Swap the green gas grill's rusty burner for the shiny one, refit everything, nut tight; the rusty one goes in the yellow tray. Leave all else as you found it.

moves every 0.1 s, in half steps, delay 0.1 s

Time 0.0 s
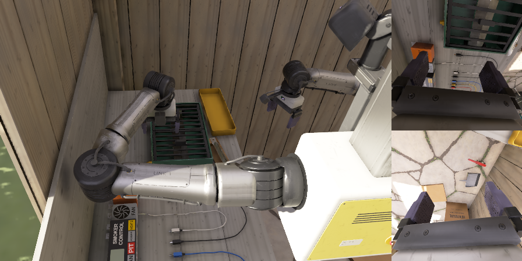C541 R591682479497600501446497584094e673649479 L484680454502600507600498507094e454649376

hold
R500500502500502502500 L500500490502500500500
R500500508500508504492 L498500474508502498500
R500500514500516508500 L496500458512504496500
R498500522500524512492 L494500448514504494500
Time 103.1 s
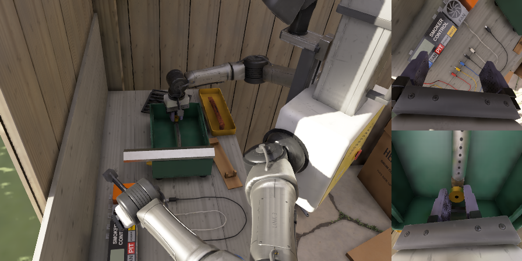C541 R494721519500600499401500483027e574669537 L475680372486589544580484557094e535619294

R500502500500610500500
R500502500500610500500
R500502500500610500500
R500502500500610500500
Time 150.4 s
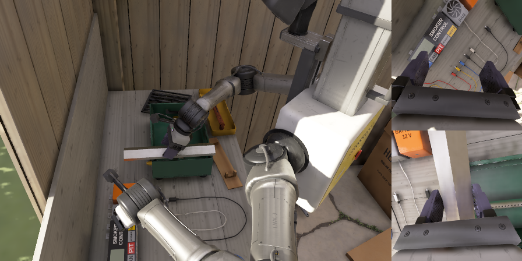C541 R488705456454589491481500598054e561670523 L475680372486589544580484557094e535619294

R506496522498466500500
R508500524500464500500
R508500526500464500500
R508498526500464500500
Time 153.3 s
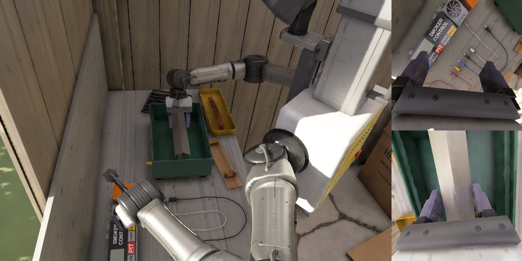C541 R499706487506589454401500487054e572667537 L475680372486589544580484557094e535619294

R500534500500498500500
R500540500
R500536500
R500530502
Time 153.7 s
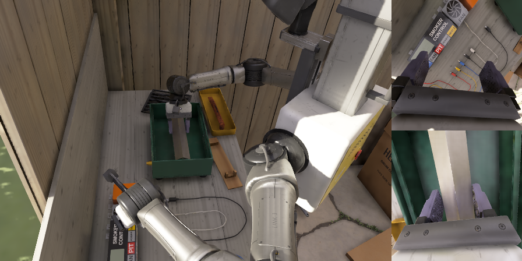C541 R499714487506588454401500486054e573671536 L475680372486589544580484557094e535619294

R498520502
R498516500500500500520
hold
R500502500
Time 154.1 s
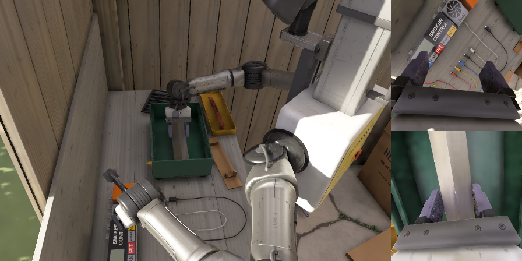C541 R498718487506589454401500486054e573673535 L475680372486589544580484557094e535619294

hold
hold
hold
hold
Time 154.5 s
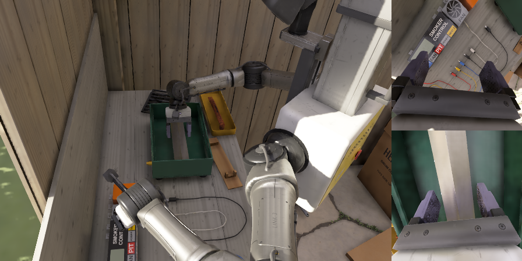C541 R498718487506589454401500486074e573673535 L475680372486589544580484557094e535619294

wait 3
R500482500
R500464502500502500500
R496446510500512500500
R494438518498524500495
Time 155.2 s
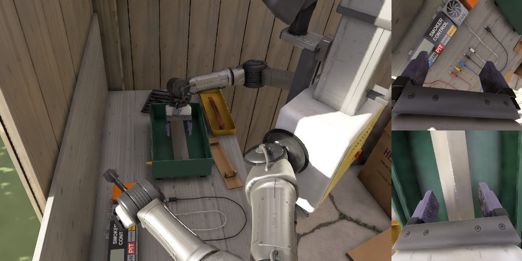C541 R498713488506588454401500488074e573669537 L475680372486589544580484557094e535619294

R492442526498532502500
R490454534498536502492
R486472546500538500500
R484486554500538500500
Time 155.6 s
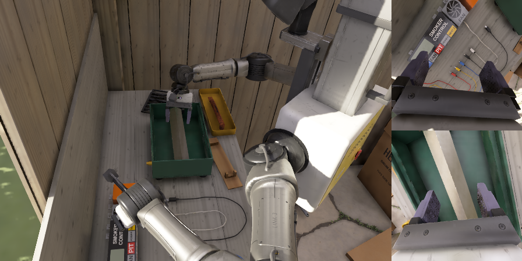C541 R496701494493588453401499513066e577665542 L475680372486589544580484557094e535619294

R484494560498538502500
R484498564498538502495
R482500564500538502500
R482500564500538502497
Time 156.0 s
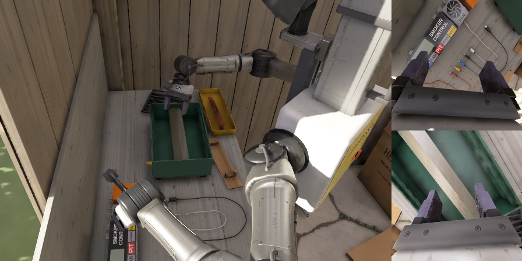C541 R493700507480587456409499541061e582664546 L475680372486589544580484557094e535619294

R482500564498538502500
R484500566498538502497
R484500566500538502500
R482500566500538502497
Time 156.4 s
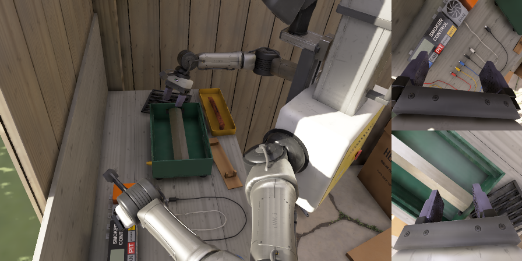C541 R489700522467587463424499565055e586663548 L475680372486589544580484557094e535619294

R482500566500538500500
R484500566500538500497
R484500564500538502500
R484502564500538502497
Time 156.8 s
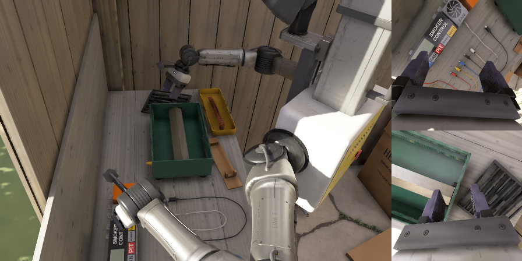C541 R485700536457586474446499584049e587662549 L475680372486589544580484557094e535619294

R486504562498538502500
R486508560498538502497
R488516556500538502500
R488524548500538500497
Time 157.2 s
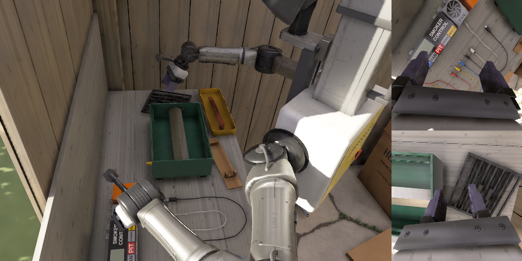C541 R482701550450586486472499596043e586662549 L475680372486589544580484557094e535619294

R490532542500538500500
R492538540500538502500
R494544534500536502500
R496546528500534502496
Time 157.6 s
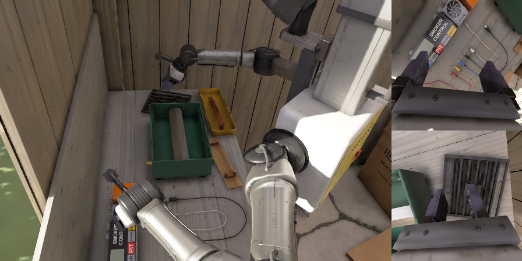C541 R480709559448585501500500600040e585665547 L475680372486589544580484557094e535619294

R496538518500528502500
R498528510500518500500
R498514506500508500500
hold
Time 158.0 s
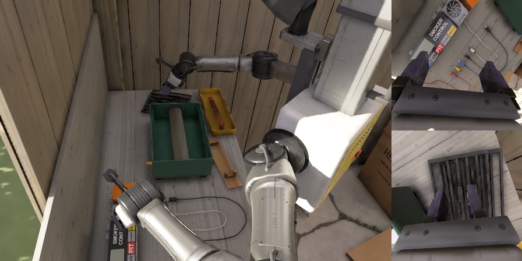C541 R479716562448585509518500598036e583667545 L475680372486589544580484557094e535619294

hold
hold
R500514500
R500530500
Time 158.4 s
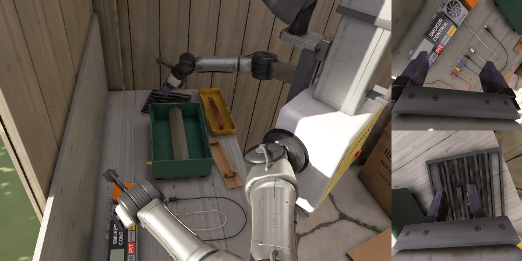C541 R479717563448585510518500598036e583668545 L475680372486589544580484557094e535619294

R502546500
R500554500
R500550500
R500540498
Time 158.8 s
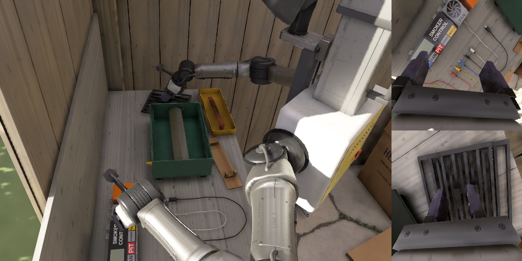C541 R479728563448585509518500598036e582673542 L475680372486589544580484557094e535619294

R500530500
R500524500
R500516500
hold
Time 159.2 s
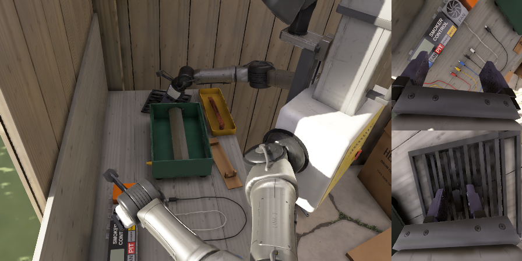C541 R479733563448585510518500598036e581676540 L475680372486589544580484557094e535619294

hold
R500498502500500500464
hold
hold
hold
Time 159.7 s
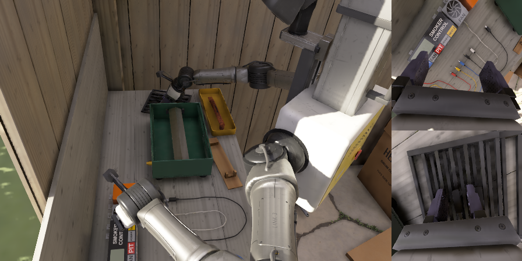C541 R479733563448585509518500598031e581676540 L475680372486589544580484557094e535619294

hold
hold
hold
hold
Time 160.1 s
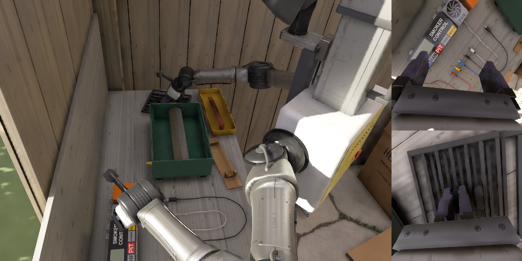C541 R479733563448585510518500598012e581676540 L475680372486589544580484557094e535619294

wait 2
R500482500
R500460500
R498424502500500500500
R498394502
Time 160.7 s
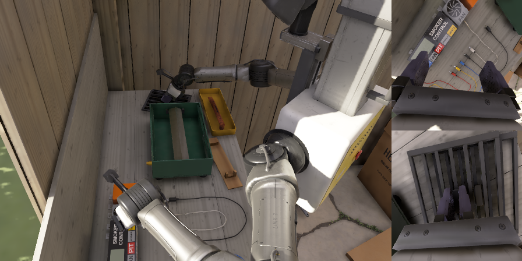C541 R480726562449585509518500598012e582672543 L475680372486589544580484557094e536619294

R498380502
R500384496
R504404470500498502500e514448522
R510424440500494502500
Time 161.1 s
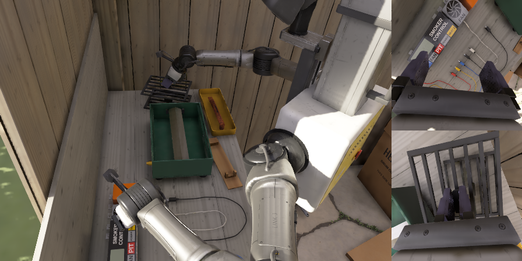C541 R480703560448585509518500598012e585660548 L475680372486589544580484557094e535619294

R515458414500492500500
R519484398500490500500
R521496390500488500500
R521498388500488500500
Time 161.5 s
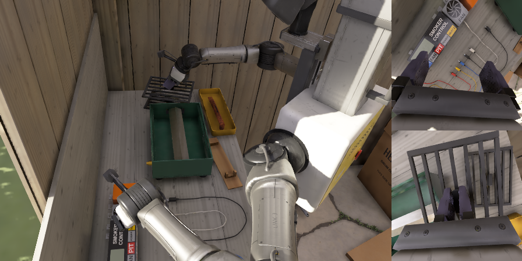C541 R484698539448585506511500599012e589658551 L475680372486589544580484557094e535619294

R519498388498490500500
R519496388498490500500
R521496390500488500500
R521496390500488500500
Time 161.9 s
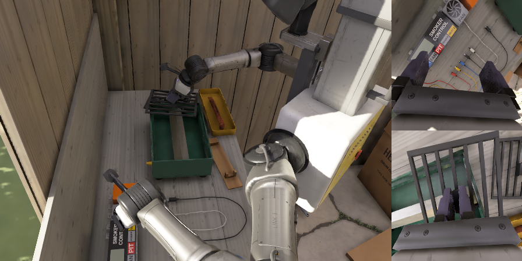C541 R489698515447585502503500600012e587659550 L475680372486589544580484557094e535619294

R521496390500490500500e474502484
R519496390500490500500e468500480
R519496390500488502500e464502476
R521498390498488500500e462506472
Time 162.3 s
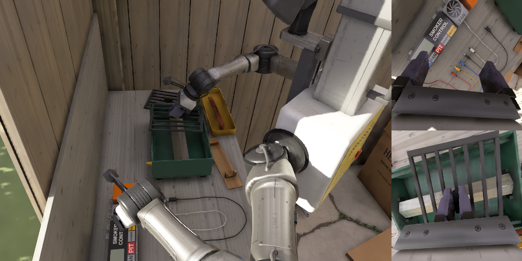C541 R494698491447585498496499600012e580660545 L475680372486589544580484557094e535619294

R521506396498490500500e460510468
R517516406500490500500
R514526434500492500500
R508526464500494500500
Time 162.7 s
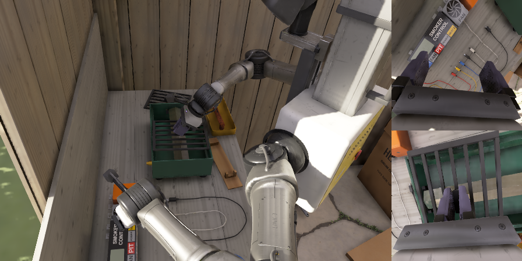C541 R498702471447585494489500599012e573664538 L475680372486589544580484557094e536619294

R502516490
hold
R500496502
hold
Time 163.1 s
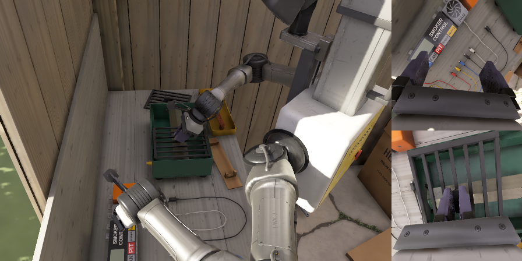C541 R498704470448585493487500599012e573665538 L475680372486589544580484557094e536619294

hold
R500500502
R498504502
R498506500
R500504500
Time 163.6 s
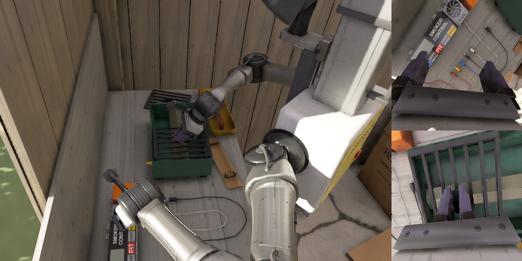C541 R498706470448585494487500599012e573666537 L475680372486589544580484557094e536619294

R500504500
R500506500
R500506500
R500506500
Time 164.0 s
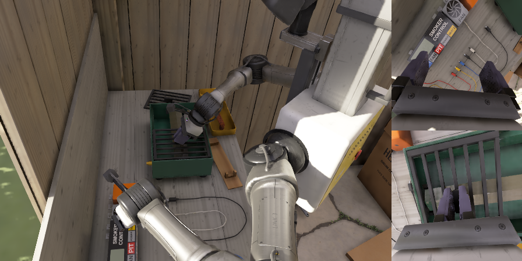C541 R498708470448585494487500599012e573668537 L475680372486589544580484557094e536619294

R500506500
R500504500
R500500500
hold
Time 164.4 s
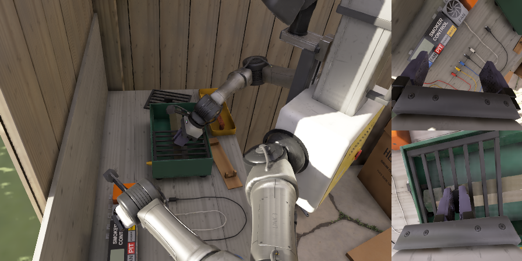C541 R498709470447585493487500599012e573668537 L475680372486589544580484557094e536619294

hold
R500504500500500500524
hold
hold
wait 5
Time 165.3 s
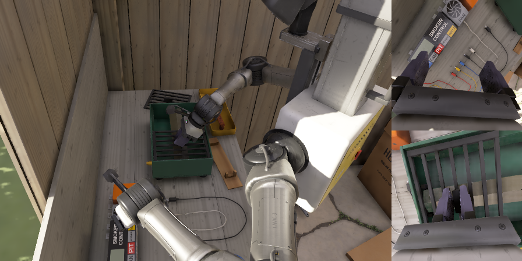C541 R498709470447585493487500599024e573669537 L475680372486589544580484557094e536619294

hold
hold
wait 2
R500484502
R500468506
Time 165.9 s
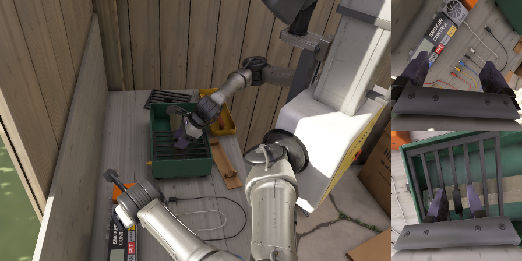C541 R498709470447585493487500599036e573668537 L475680372486589544580484557094e536619294

R494456532500502500500
R490456562500506500500
R487472586500508500500e534470534
R485490598500510500500
